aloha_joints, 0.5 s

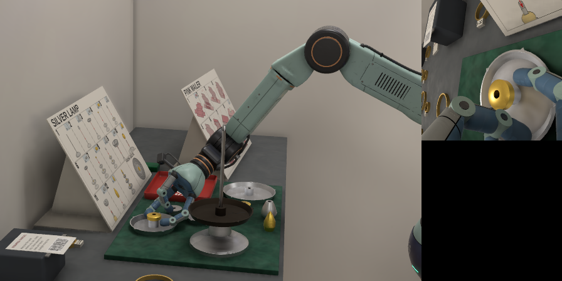R joints 6 49 86 99 46 42, 684 98 51, 57 65 -50, -33 -38 -87, 49, tips 0 28 102, 30 17 146, -30 17 146. Torso joints 270. Base. Camera 406 1402 601, 11 -96 -27, -99 -12 4
[0.112, 0.861, 1.509, 1.731, 0.808, 0.737, 0.34, 0.000, 0.028, 0.102, 0.030, 0.017, 0.146, -0.030, 0.017, 0.146, 0.270, 0.000, 0.000, 0.000]

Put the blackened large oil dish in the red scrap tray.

[0.121, 0.773, 1.561, 1.680, 0.804, 0.796, 0.34, 0.000, 0.028, 0.102, 0.030, 0.017, 0.146, -0.030, 0.017, 0.146, 0.270, 0.000, 0.000, 0.000]
